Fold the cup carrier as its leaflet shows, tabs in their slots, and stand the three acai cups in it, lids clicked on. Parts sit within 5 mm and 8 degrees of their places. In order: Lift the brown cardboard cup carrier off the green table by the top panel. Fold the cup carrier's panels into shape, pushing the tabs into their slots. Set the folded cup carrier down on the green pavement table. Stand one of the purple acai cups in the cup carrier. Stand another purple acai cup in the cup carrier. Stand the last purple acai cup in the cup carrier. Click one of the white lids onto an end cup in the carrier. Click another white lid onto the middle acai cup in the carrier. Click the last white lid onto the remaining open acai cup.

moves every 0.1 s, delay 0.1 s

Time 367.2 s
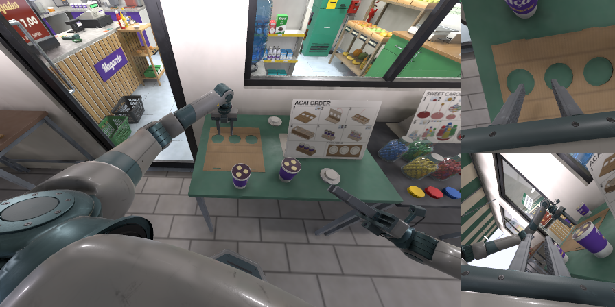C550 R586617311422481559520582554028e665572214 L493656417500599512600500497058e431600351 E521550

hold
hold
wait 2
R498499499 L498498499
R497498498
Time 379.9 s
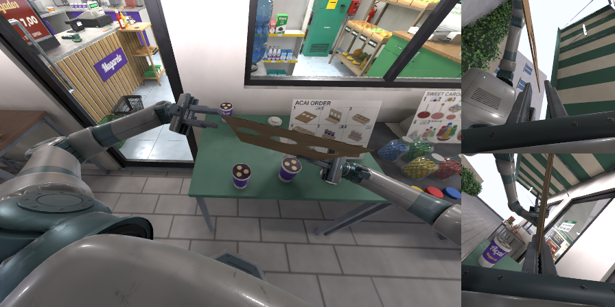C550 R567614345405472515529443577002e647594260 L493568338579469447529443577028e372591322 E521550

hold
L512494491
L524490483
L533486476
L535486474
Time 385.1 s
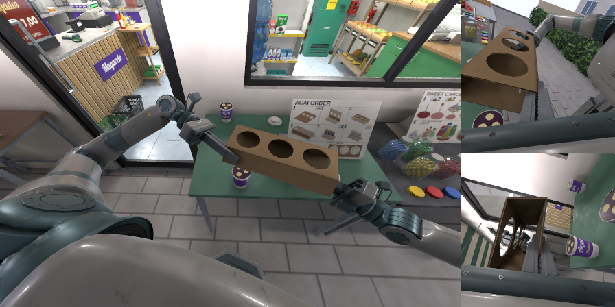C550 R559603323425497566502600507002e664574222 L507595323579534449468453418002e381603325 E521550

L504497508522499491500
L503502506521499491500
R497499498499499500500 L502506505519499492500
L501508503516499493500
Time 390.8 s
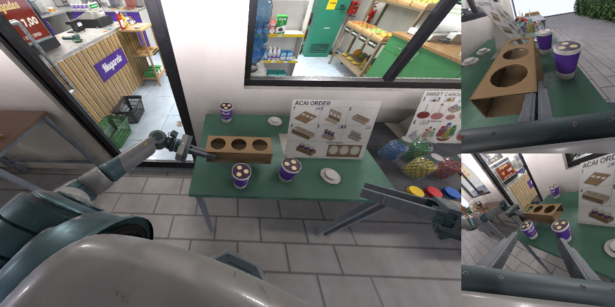C550 R596600302431540560571552547090e661555181 L483651369593537496496499400002e375618300 E521550

R512497496508491481500 L499529499
R512498496508490482500 L500522499
R512498496508489482500 L499515499
R512497496508489482500 L500510499
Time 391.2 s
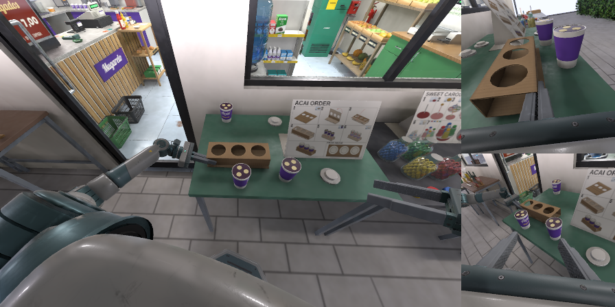C550 R601600301435550557574529560090e661554180 L483661369593537497497499400002e378623298 E521550

R512497496507489483500 L500506499
R511497496506490484500
R509498497504491488500
R506498498503493491500
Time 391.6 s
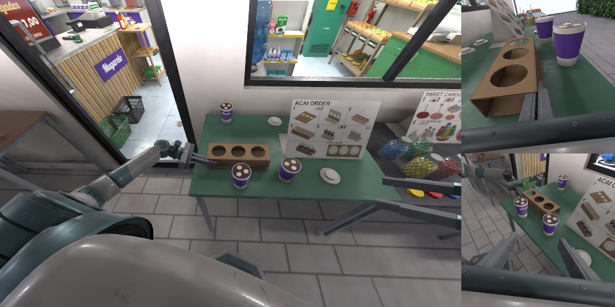C550 R605599300439558553570508571090e661553181 L483663369593538497497499400002e379624298 E521550

R503499499502495494500
R502499499502497496500
hold
hold
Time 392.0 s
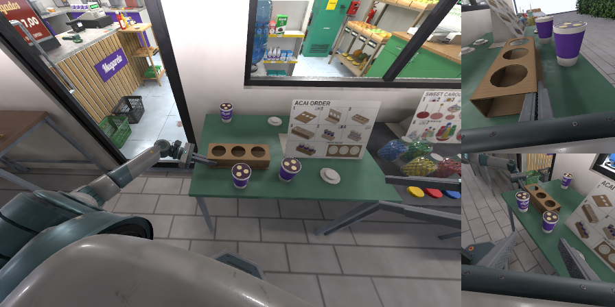C550 R607599300440561551566501576090e662553182 L483663369593538497497499400002e379624298 E521550

R499499500500500499500
hold
hold
L499500500500500500500
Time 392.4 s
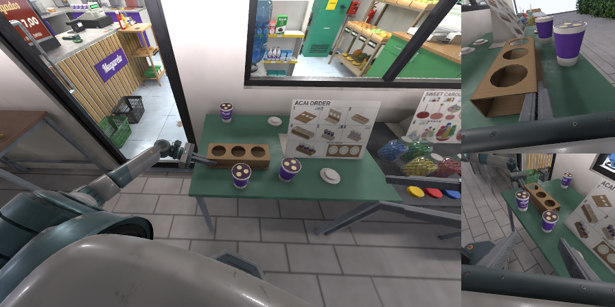C550 R607599300440562551565500576090e662553182 L483663369593538497497499400002e379624298 E521550

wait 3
L499499499500500500500
hold
R499499499
hold
L499499499500500500516
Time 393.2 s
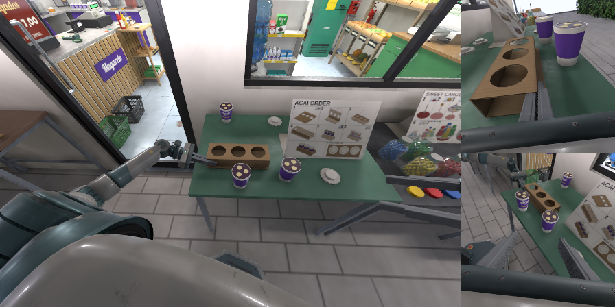C550 R607599299440562551565500576090e661553181 L483663369592538497497499400002e379624298 E521550

hold
hold
hold
hold
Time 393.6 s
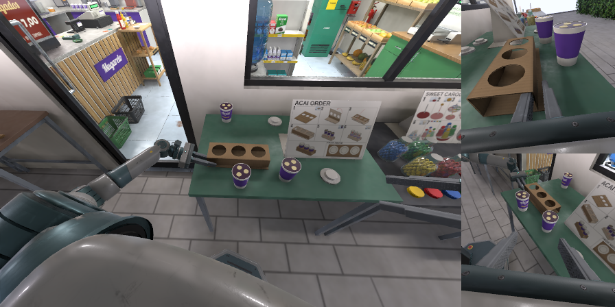C550 R607599299440562551565500576090e661553181 L483663369592538497497498400018e379624298 E521550

L492497500501500499500
L479494500
L467490500
L461487500
L463483505501498500500
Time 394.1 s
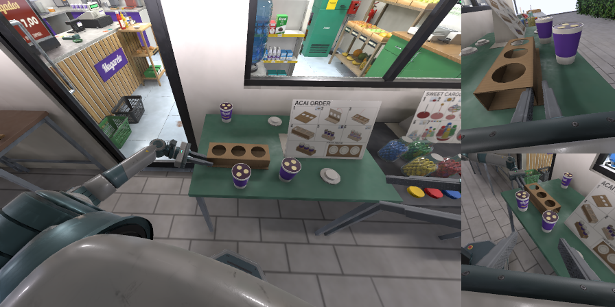C550 R607599299440562551565500576090e661553181 L477661369593537497497499400018e376622296 E521550

L469480510500496501500
L484474522500492502500
L501468535500486504500
L514466546500483505500
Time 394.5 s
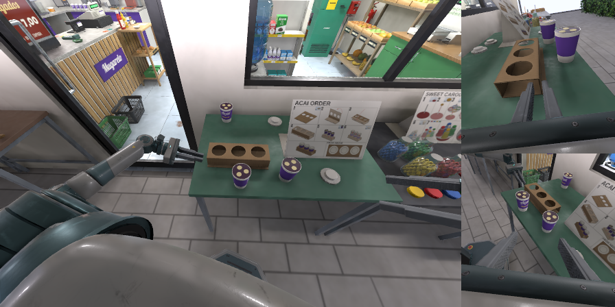C550 R607599299440562551565500576090e662553181 L466654373592539502502499400018e369615295 E521550

L519466552500482505540
L519470554500482504540
L518475553499481504540
L517479552499480504540
